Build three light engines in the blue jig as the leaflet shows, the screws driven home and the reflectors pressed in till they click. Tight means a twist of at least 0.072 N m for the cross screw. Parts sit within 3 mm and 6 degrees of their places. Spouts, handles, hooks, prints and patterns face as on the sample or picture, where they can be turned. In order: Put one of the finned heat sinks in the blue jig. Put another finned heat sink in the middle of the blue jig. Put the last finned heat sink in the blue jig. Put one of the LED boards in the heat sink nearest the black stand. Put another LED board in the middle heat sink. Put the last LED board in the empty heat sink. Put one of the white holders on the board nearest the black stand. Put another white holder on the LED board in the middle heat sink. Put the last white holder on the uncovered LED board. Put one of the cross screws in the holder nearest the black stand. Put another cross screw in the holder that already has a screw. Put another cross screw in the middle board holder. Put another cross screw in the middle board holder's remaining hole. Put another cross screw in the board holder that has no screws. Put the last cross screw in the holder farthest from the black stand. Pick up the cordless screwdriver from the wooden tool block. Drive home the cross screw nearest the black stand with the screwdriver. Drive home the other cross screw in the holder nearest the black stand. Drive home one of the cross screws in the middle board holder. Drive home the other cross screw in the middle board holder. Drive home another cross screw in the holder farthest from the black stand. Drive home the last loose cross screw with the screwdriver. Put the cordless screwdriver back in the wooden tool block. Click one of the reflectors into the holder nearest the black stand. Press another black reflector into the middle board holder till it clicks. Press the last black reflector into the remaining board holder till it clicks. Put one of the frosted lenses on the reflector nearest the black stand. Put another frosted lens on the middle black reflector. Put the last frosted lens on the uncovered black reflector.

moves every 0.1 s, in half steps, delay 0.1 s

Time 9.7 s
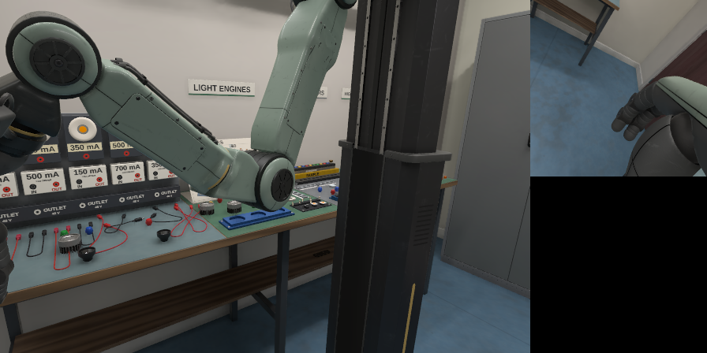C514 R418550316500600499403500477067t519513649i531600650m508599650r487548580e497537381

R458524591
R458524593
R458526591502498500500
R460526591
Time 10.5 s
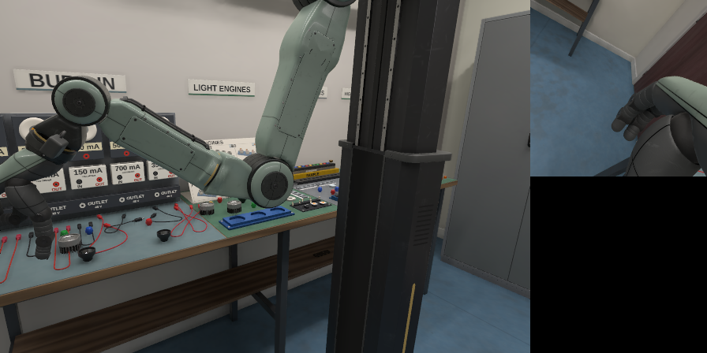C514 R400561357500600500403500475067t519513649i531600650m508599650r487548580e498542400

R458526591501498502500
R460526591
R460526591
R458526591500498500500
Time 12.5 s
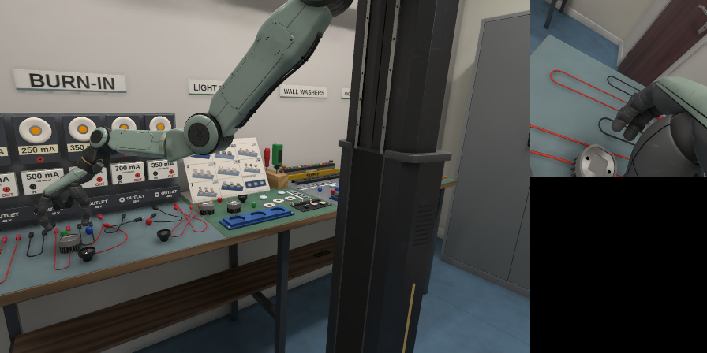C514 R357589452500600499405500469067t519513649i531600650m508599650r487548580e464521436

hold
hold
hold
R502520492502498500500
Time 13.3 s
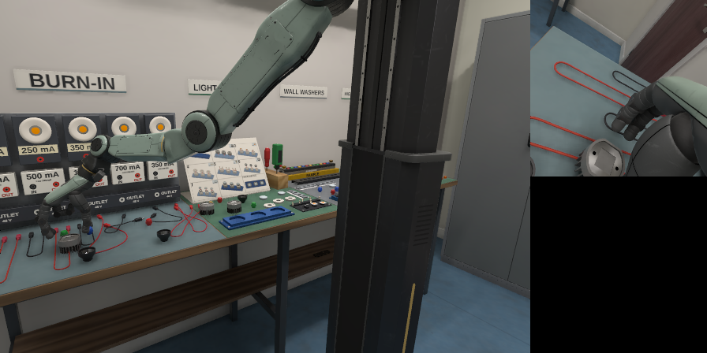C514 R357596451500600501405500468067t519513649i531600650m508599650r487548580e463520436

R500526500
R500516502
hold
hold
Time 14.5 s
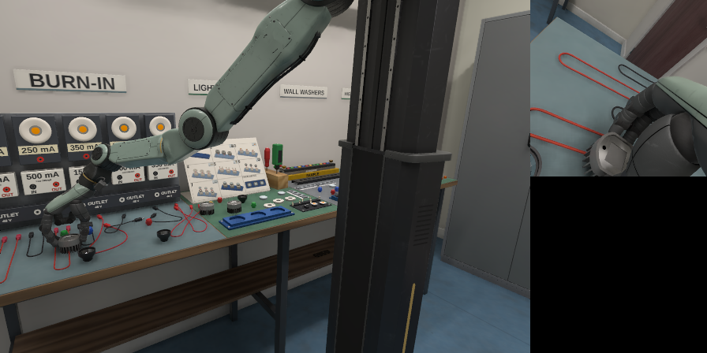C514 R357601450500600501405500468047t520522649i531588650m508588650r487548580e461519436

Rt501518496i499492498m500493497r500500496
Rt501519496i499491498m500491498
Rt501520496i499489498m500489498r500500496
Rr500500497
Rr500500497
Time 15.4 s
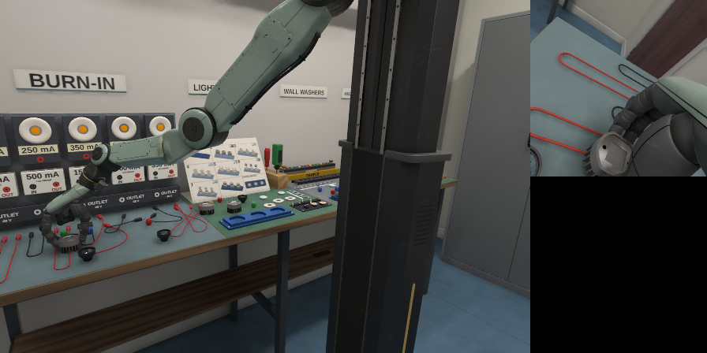C514 R357601450500600501405500468045t520524649i531587650m508587650r487549571e461519436

R515472506500508500500r500501497
R528464513500514500500
R541460518500518500500
R546460521500520500500r499501499
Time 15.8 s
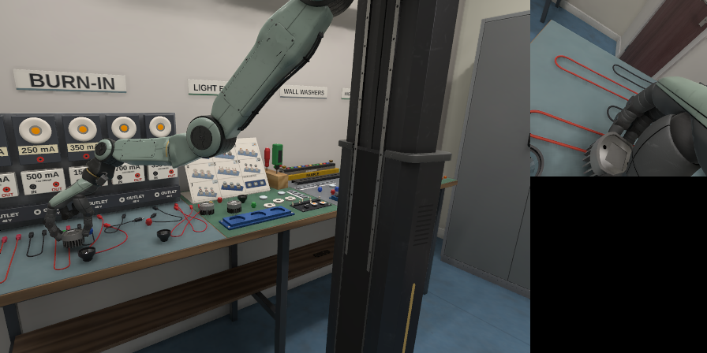C514 R360596452499600501404500473045t520524649i531587650m508587650r487551568e468524434

R554460525498524500500
R561458528498526500500
R570458533500528498500
R580460537500532498500
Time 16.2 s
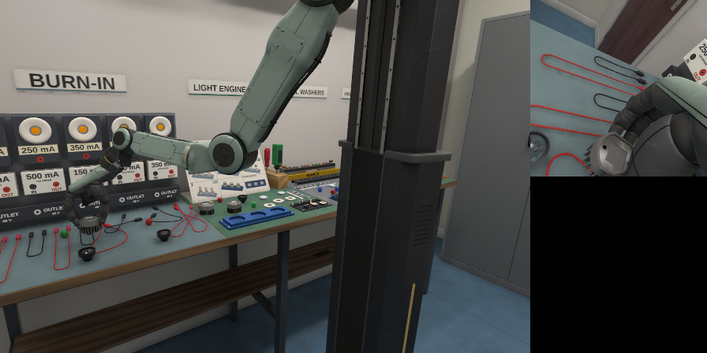C514 R372587457499600500400499490045t520524649i531587650m508587650r486551567e481534431

R587468541500534498500
R589476541500534498500
R578488536500530498500
R559498528500522500500
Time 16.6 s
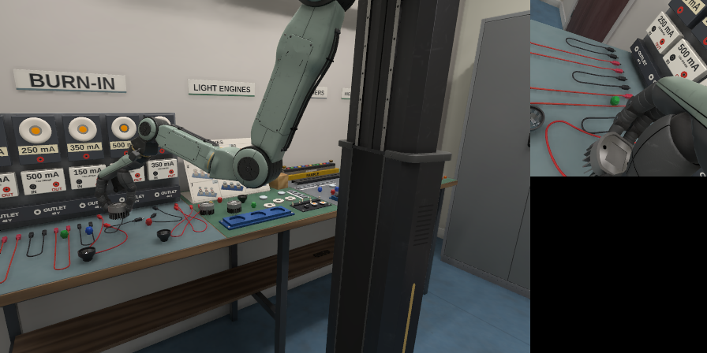C514 R390580466499600501401499516045t520524649i531587650m508587650r486551567e497541427

R537504517500514498500
R515502507
hold
hold
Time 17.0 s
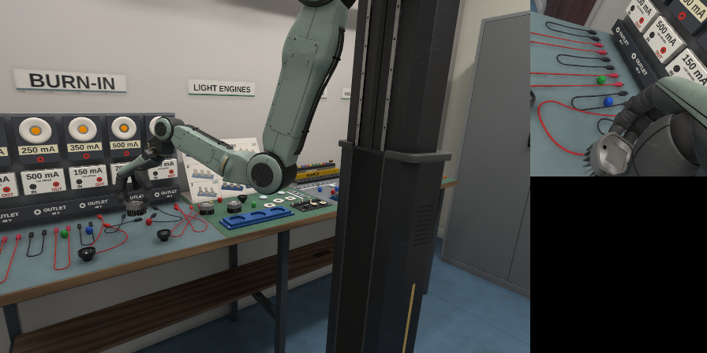C514 R399580470499600501404499527045t520524649i531587650m508587650r486551567e503543425

hold
B497500500
B488500500
B475500500
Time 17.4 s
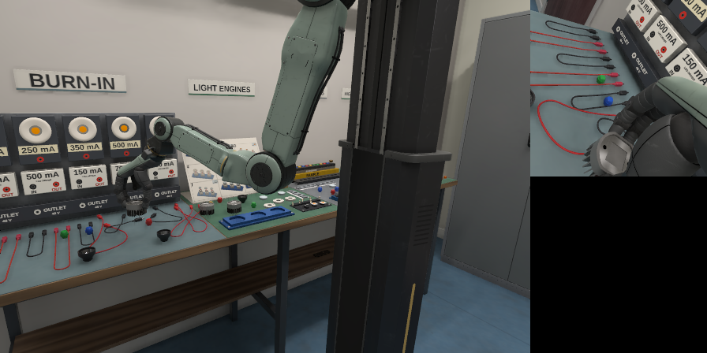C514 R399580470500600501404500527045t520524649i531587650m508587650r486551567e503543425

R506496501 B463500500
B454500500
B448500500
B446500500
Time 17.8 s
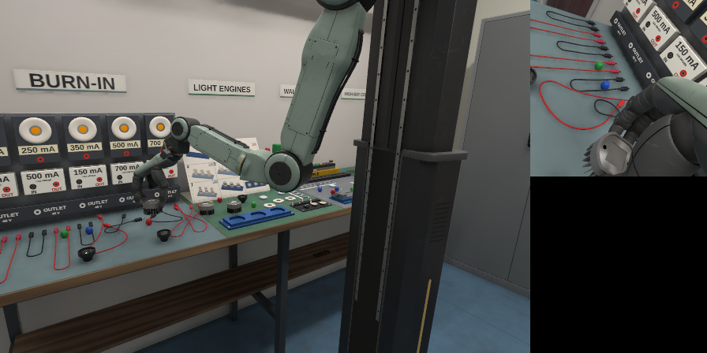C514 R413580475500600501404500527045t520524649i531587650m508587650r486551567e517543431

B448500500
B454500500
B462500500
B472500500
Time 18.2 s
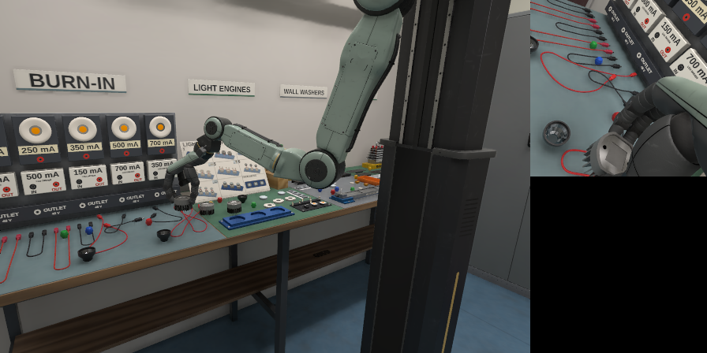C514 R435580483500600501404500527045t520524649i531587650m508587650r486551567e538543439

B485500500
B496500496
B501500486
B501500473
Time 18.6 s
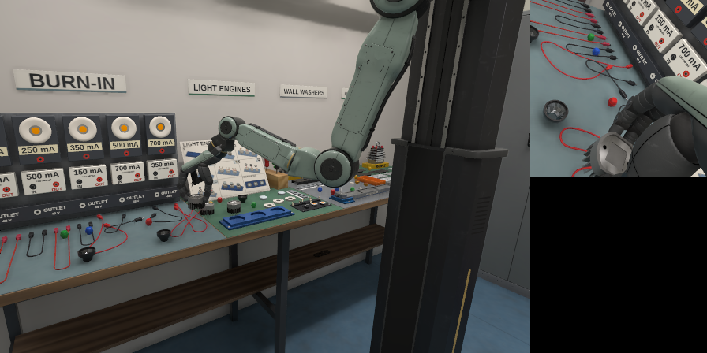C514 R442580487500600501404499527045t520524649i531587650m508587650r486551567e546543442

R502498502 B500500460
R505498505 B500500451
R505498505 B500500446
B500500445
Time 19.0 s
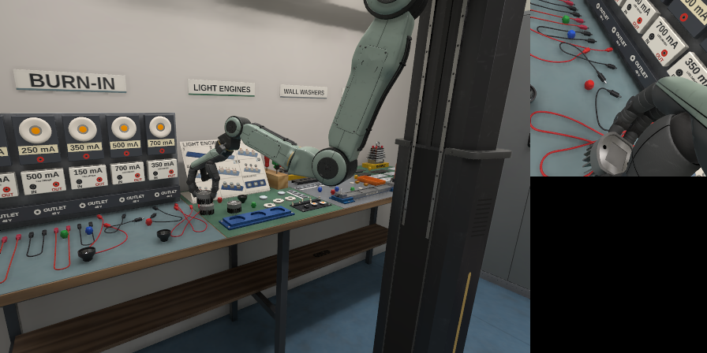C514 R448580502500600501407500538045t520524649i531587650m508587650r486551567e546543446

B500500448
B500500456
R500498498 B500500466
B500500479
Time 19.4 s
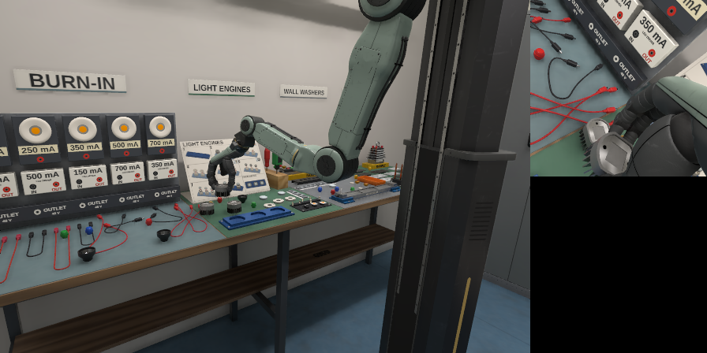C514 R461580523500600501414500551045t520524649i531587650m508587650r486551567e549543453

hold
R498498496
hold
hold
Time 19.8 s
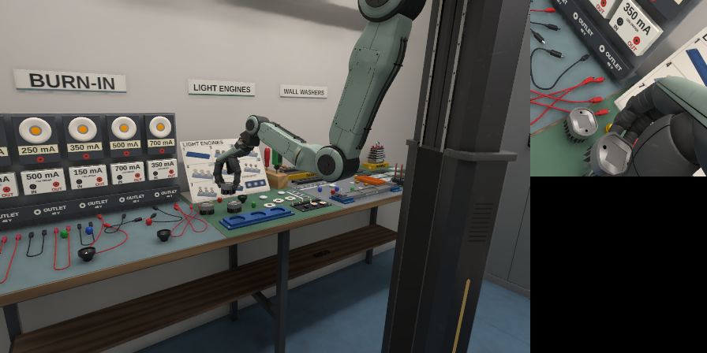C514 R464580528500600501416500555045t520524649i531587650m508587650r486551567e549543454

hold
R522490500500506500500
R544484500500512500500
R570492500500516500500
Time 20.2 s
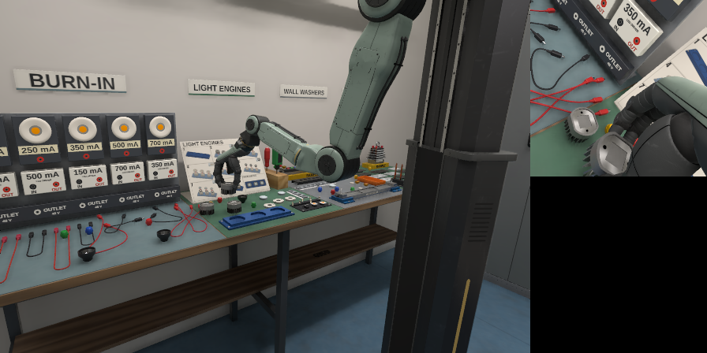C514 R465579528500600501417500556045t520524649i531587650m508587650r486551567e550543453

R588506501500518500500
R596516502500522500500
R597524504500522500500
R594532502500522498500
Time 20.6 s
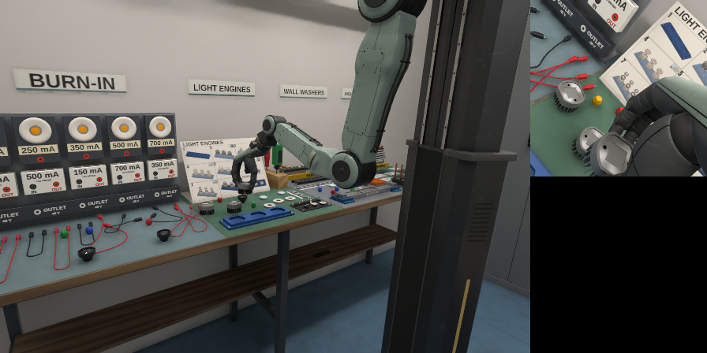C514 R483580528500600501426499567045t520524649i531587650m508587650r486551567e559545445

R591536503500522498500
R587540503500522498500
R580540502500520498500
R562536501500516498500
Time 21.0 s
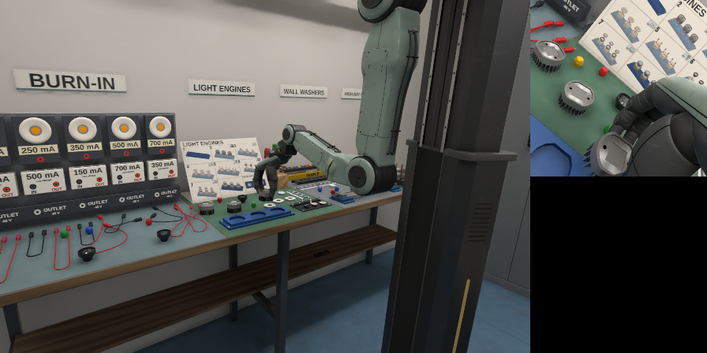C514 R503588529500600500438500579045t520524649i531587650m508587650r486551567e568546434

R540528501500512500500
R520514500
R506502502502502498500
hold
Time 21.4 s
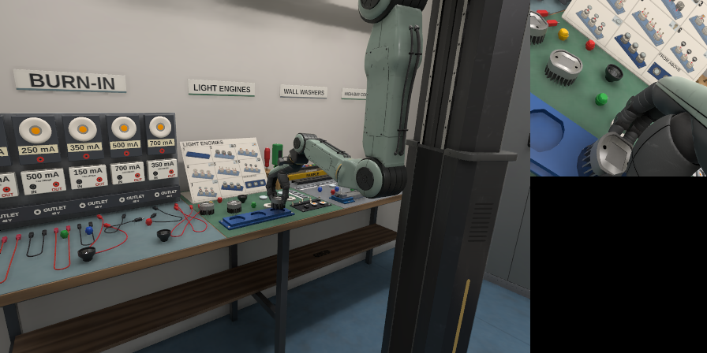C514 R513594529499600500445500584045t520524649i531587650m508587650r486552567e570546429

hold
R496508498502498498500
R494518496502496496500
R496520496502498498500
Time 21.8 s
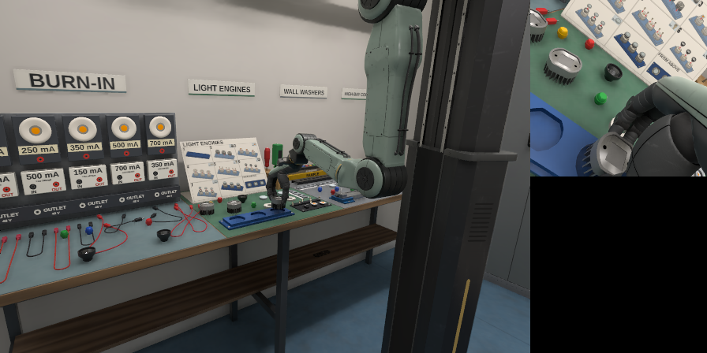C514 R513594529501600501445500584045t520524649i531587650m508587650r486551567e570546429

R498514498
R500512500
R500512500t501515498i499492499m500492498
R500508500t500505499i500497499m500497499
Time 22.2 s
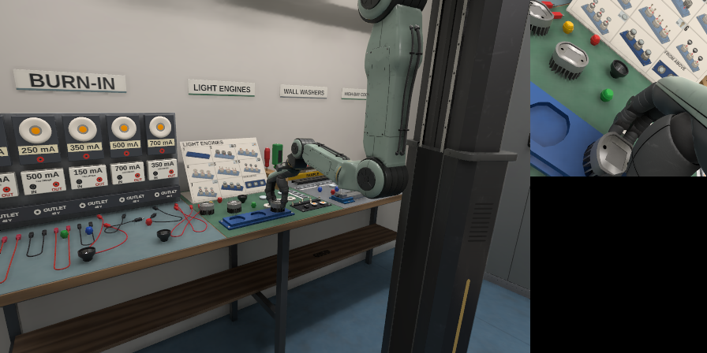C514 R512598529502600502444499583045t520524649i531587650m508587650r486551567e571546428

Rt500499500i500501500m500501500
hold
Ri500501500m500501500
Rt500499500i500501500m500501500
Rt500498500i500503500m500503500
Rt500494500i500506500m500507500r500499504
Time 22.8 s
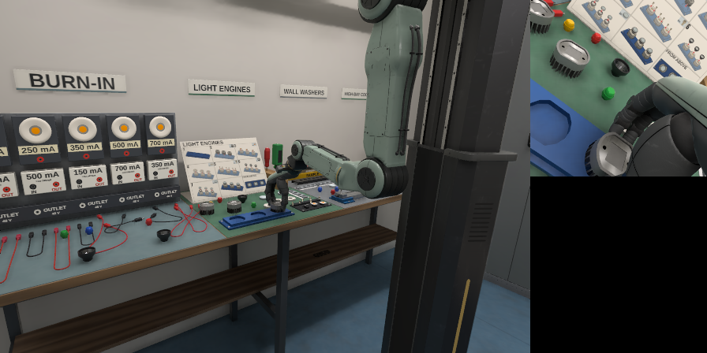C514 R512599529502600502444499583049t520521649i531589650m508589650r486551567e571546428

Rt500495500r500499506
Rt500497500r500499506
Rr501499506
Rr501499506
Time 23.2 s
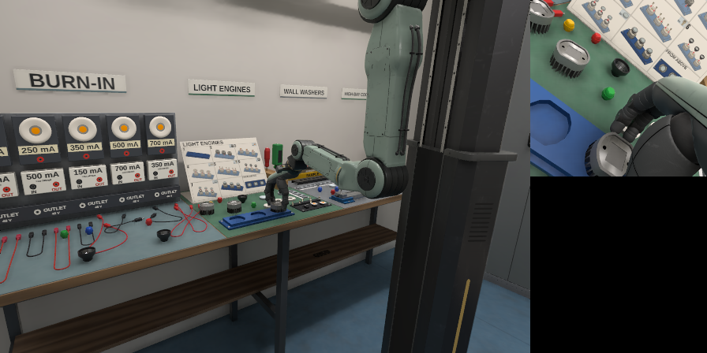C514 R512599529502600502444499583060t519516649i531595650m508596650r486550573e571546428

Rt500501500r500499505
Rr500499503
hold
hold
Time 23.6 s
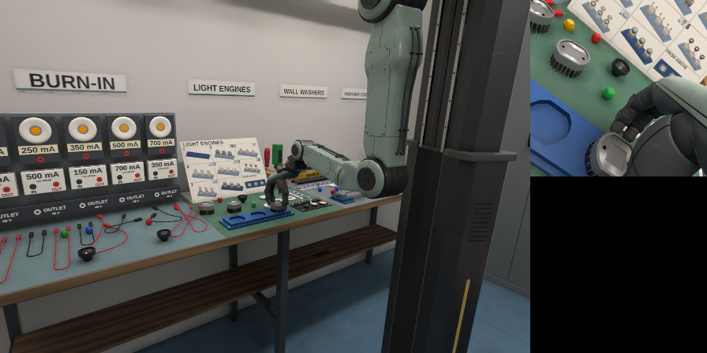C514 R512599529502600502444499583060t519517649i531595650m508596650r487549580e571546428

R500480500
R496462500t500498500i500502500m500501500
R474458504500494500500t500496500i500505500m500504500
R448460508498490500500i500504500
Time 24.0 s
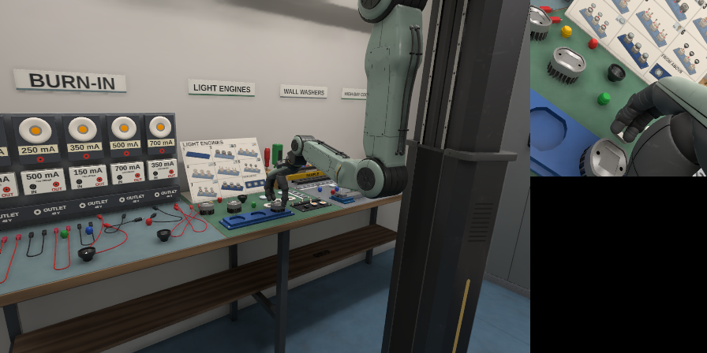C514 R511594529502600502444499583062t519516649i531596650m508597650r487548580e571546429

R425470514498488500500
R409484515498486502500
R403494516498484502500
R405500516498486502500
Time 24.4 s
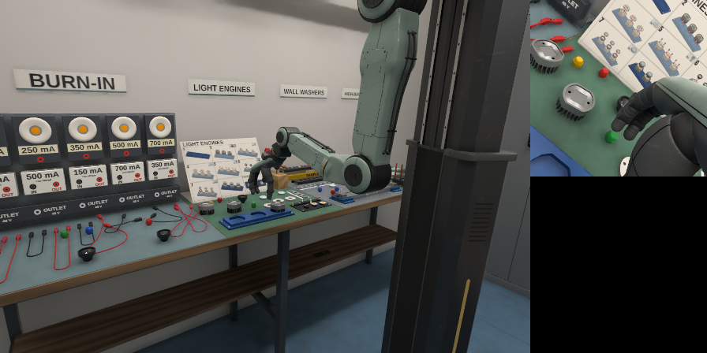C514 R494589532501600501436500577067t519513649i531599650m508600650r487548580e565546439

R407508516498486502500
R413516515498486502500
R433518511500490502500
R454516508500494502500
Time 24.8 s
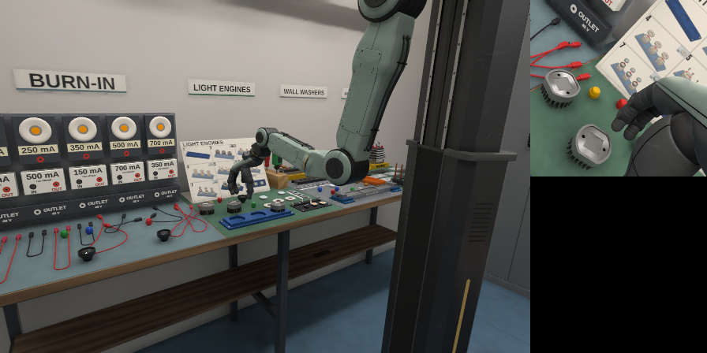C514 R475591535501600500428501570068t519513649i531599650m508600650r487548580e555544450

R478508504500496502500
hold
hold
hold
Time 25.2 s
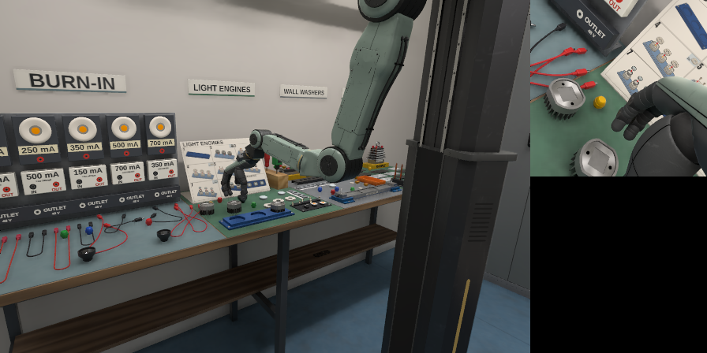C514 R470592536500600500427500568068t519513649i531599650m508600650r487548580e551543454

R500502500
hold
R498508498
R494518494
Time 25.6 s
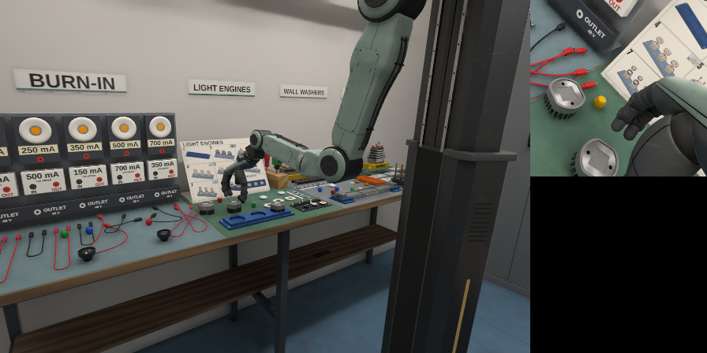C514 R470593536500600500427500568068t519513649i531599650m508600650r487548580e551543453

R491526493500500502500
R496528494
R500526498
R500524500
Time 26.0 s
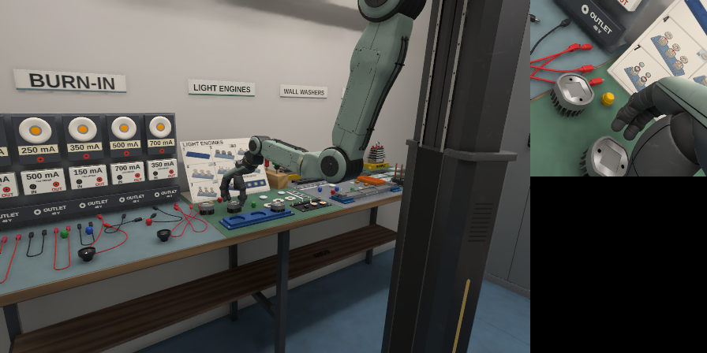C514 R469598534500600500427500568068t519513649i531599650m508600650r487548580e551543453

R500518500
hold
hold
Rt500502500i500498500m500498500
Rt500506500i500495500m500494500
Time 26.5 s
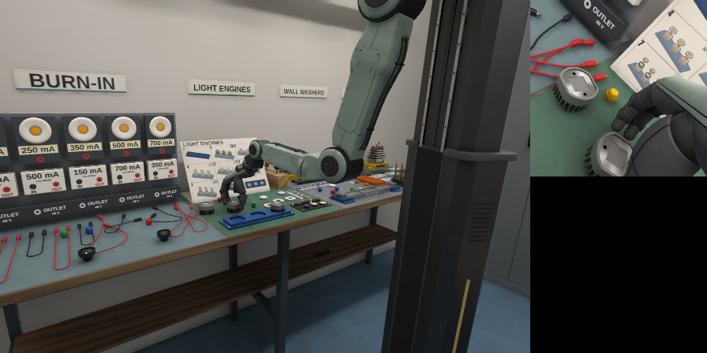C514 R469601535499600500427500568067t519513649i531599650m508600650r487548580e552543453

Rt500509500i500492500m500491500
Rt500511500i500490500m500490500
Rt500510500i500489500
Rt500503500i500495500m500494500
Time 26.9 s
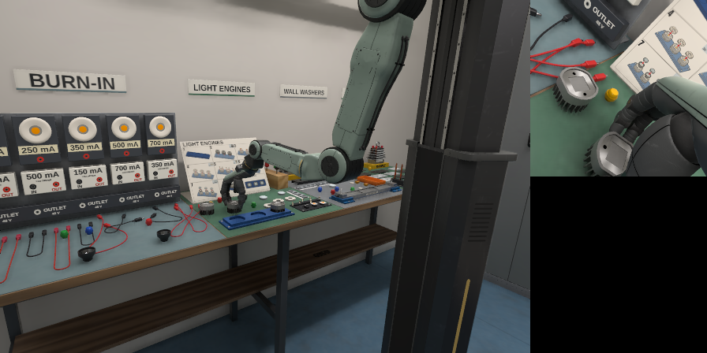C514 R469601535499600500427500568048t519523649i531590650m508590650r487548580e552543453

Ri499499500m500497499
Rt501510498i499496499m500495498r500500497
Rt502518496i499493498m500492497r500500496
Rt502519496i499492498m500491497
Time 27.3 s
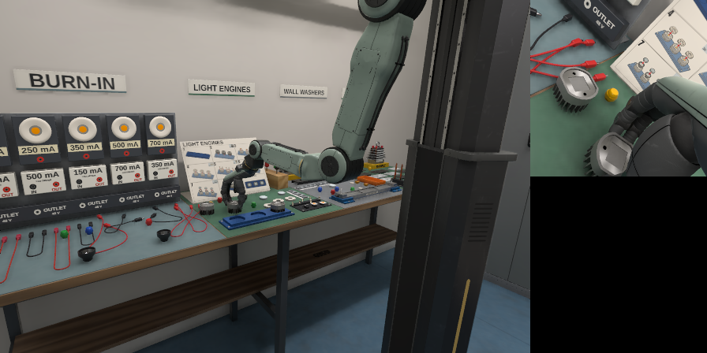C514 R469601534499600500427500568046t519523649i531588650m508588650r487548578e552543453

R500500500t501520496i499489498m500489497r500500497
Rr500500497
Rr500500497
Rr500501497
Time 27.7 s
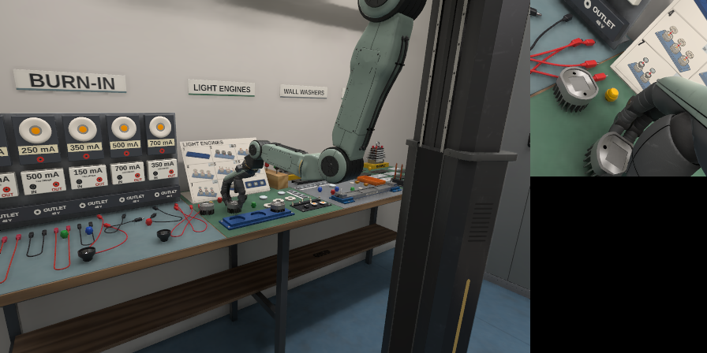C514 R469601535499600500427500568045t520524649i531588650m509588650r487548574e552543453

Rr500501497
R500496500
R502482500502502500500r500501497
R506462496502504500500
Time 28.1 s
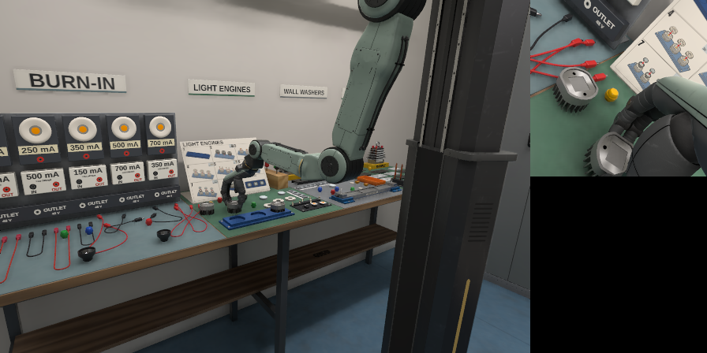C514 R469601535500600500427500568045t519524649i531588650m509588650r487550570e552543453

R519440484500510500500
R536428475498514500500r500502499
R559444459498516500500
R576470448500518500500
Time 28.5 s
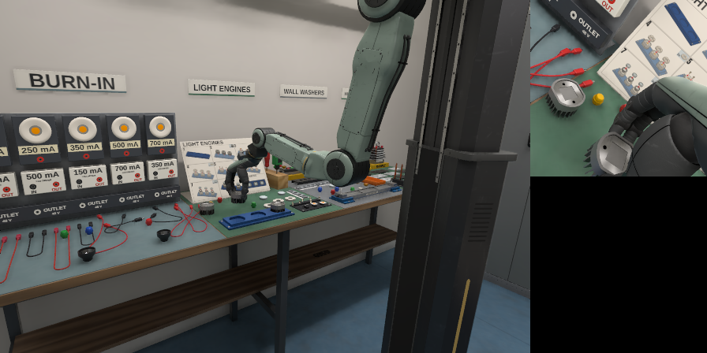C514 R475588531499600500433499574045t519524649i531588650m509588650r487552568e555544449

R580504443500518500500
R574530448498516500500
R555540461498512498500
R532536477500508498500
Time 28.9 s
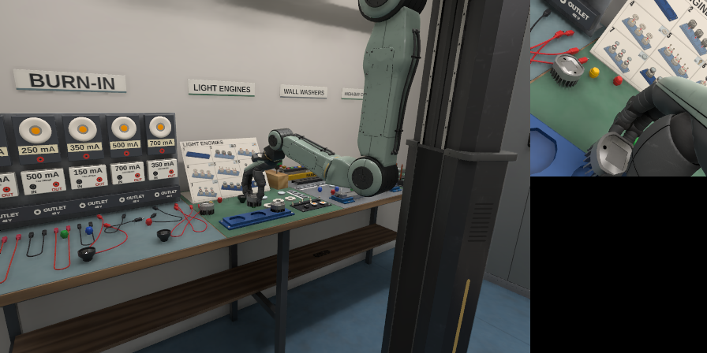C514 R491590519498600500443499582045t519524649i531587650m509588650r487552568e568546434

R513522489
R504508496500502498500
R500500500
hold
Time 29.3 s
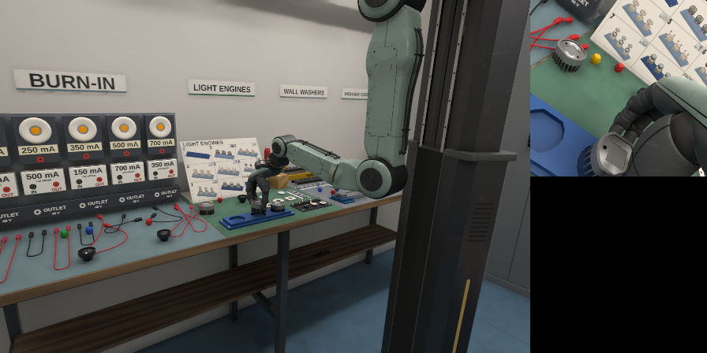C514 R494594517499600500445499584045t519524649i531587650m509588650r487552568e572546430

R500500500
R500508498
R498516496498502502500
R498516496
R500512498500500500500
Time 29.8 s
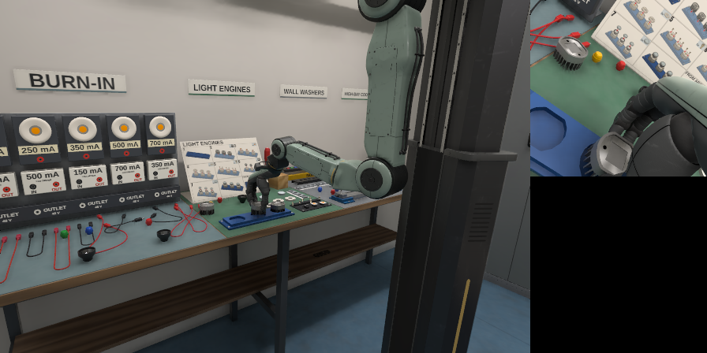C514 R494596517499600500446500584045t519524649i531587650m509588650r487552568e572546430

R502512500
R500512500t501515497i500493499m499492498
R500508500t500505500i500498500m500497500
Rt500499500i499500500m501500500
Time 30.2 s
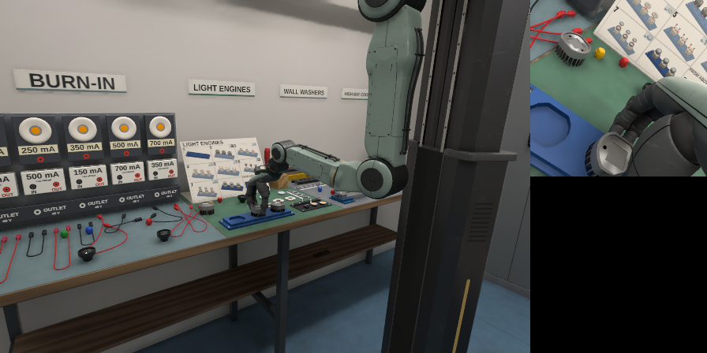C514 R494599516499600500446500584045t519524649i531588650m508588650r487552568e572546430

Ri500501500m500501500
Ri500501500
Rt500500499i500501500m500501500
Rt500498500i500503500m500503500
Rt500494500i500506500m500507500r500498503
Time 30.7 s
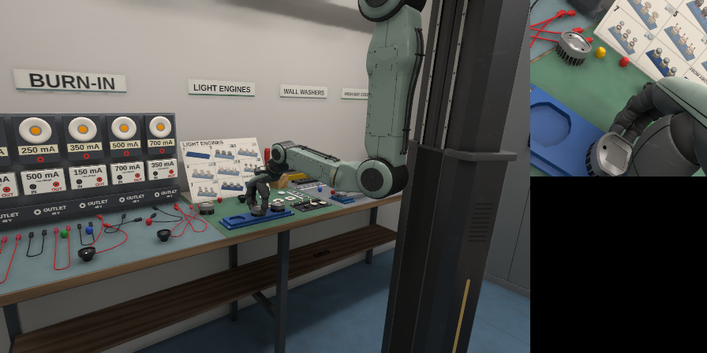C514 R494599516499600500446500584049t519522649i531589650m509589650r487552568e572546430

Rr500497507
Rt500497500r500497508
Rr500499507
Rr500500505
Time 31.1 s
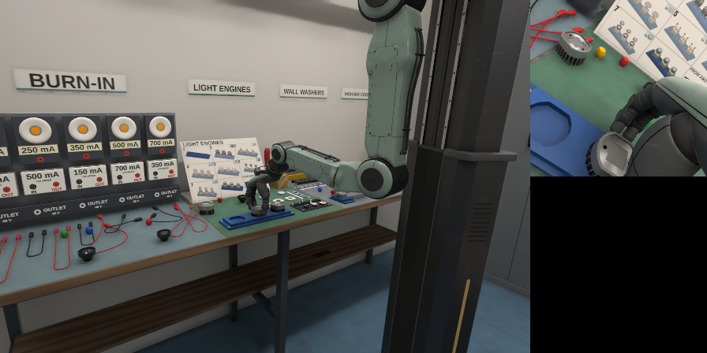C514 R494600516499600500446500584060t519516649i531595650m509596650r487549574e572546429

Rm500499500r500500503
hold
hold
R500482500
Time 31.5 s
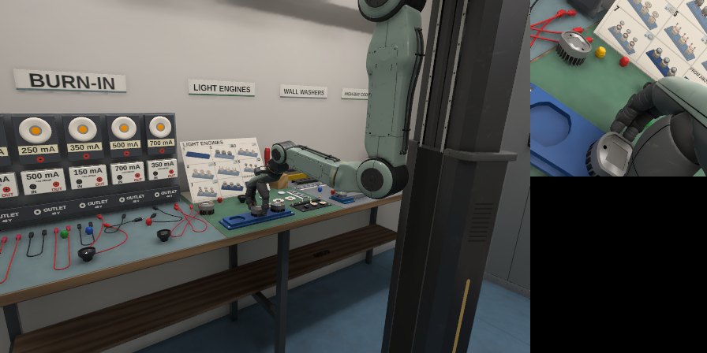C514 R494600516499600500446500584060t519516649i531595650m509596650r487549579e572546429

R496464500t500499500i500502500m500502500
R478456506500506500500t500496500i500504500m500504500
R455460512500510500500i500504500
R431470518500514500500
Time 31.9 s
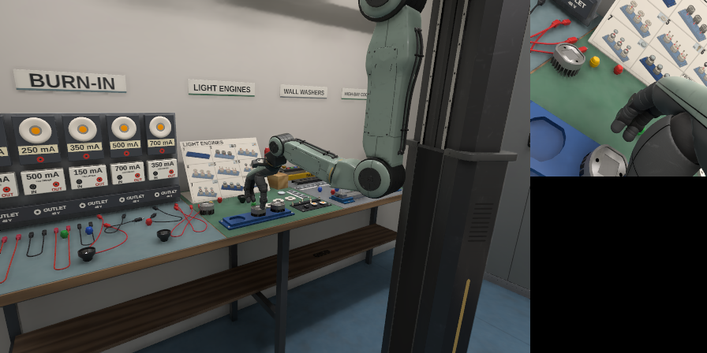C514 R490592517499600500448499586065t519514649i531598650m509598650r487549579e571546431

R415482521500516500500
R408490523500518500500
R408494523500518500500
R409500521500518500500
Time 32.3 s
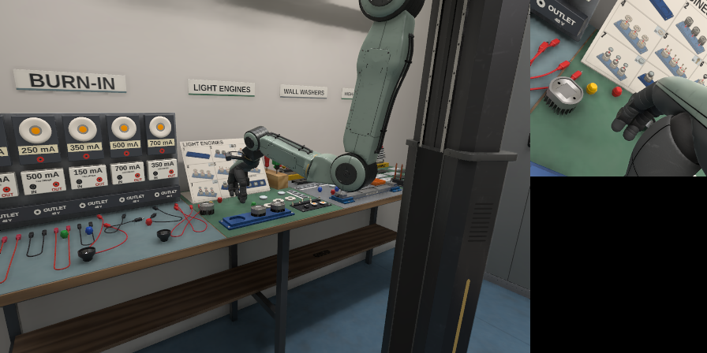C514 R472589522499600500460500591068t519513649i531599650m509599650r487549579e558546442

R409504521500516500500
R413510521500516500500
R419514521500516500500
R437514515500512500500
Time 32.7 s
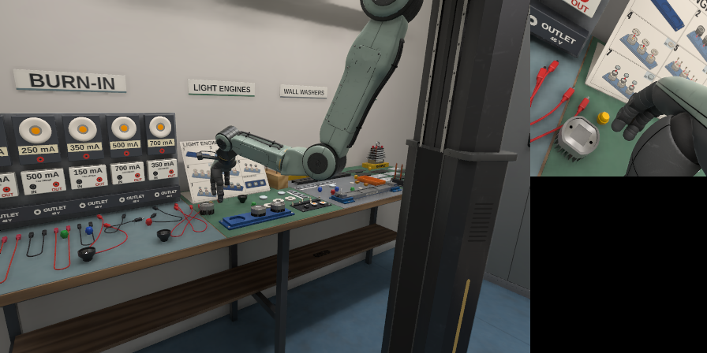C514 R453590527500600499472500596068t519512649i531599650m509599650r487549579e540541452

R459512509502508502500
R480506504502504502500
hold
R502500500
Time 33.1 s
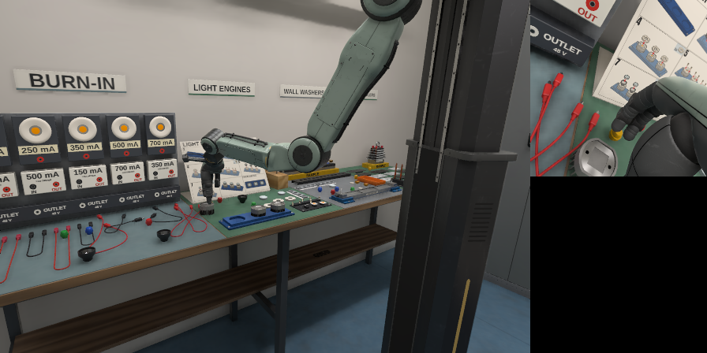C514 R444592529500600500477500597068t519512649i531599650m509599650r487549579e530537456

hold
hold
hold
R492512499
R486524499
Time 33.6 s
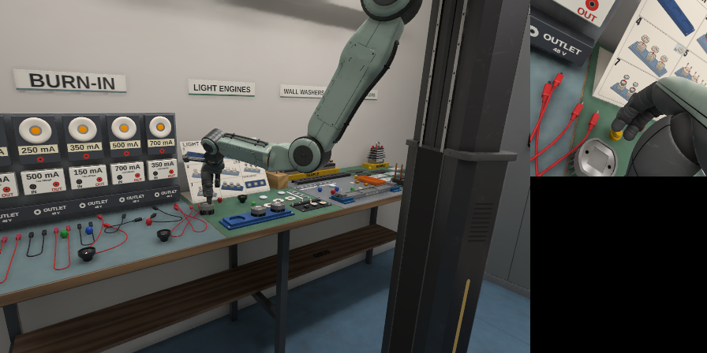C514 R445592529500600500477500597068t519512649i531599650m509599650r487549579e530537456

R490528499
R496526500
R500524500500500500500
R500522500
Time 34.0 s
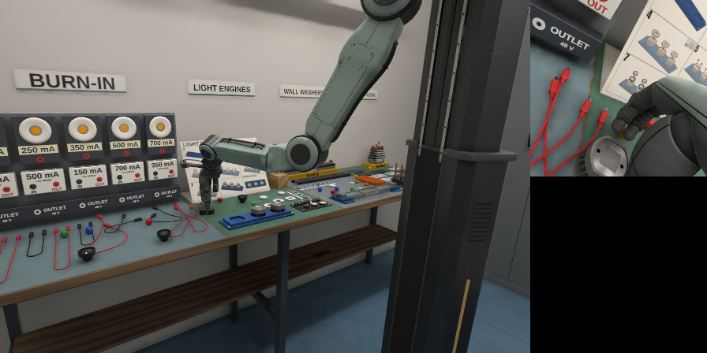C514 R443598528500600500477500597068t519512649i531599650m509599650r487549579e529536457

R500514500
hold
hold
Rt500503500i500498500m500498500
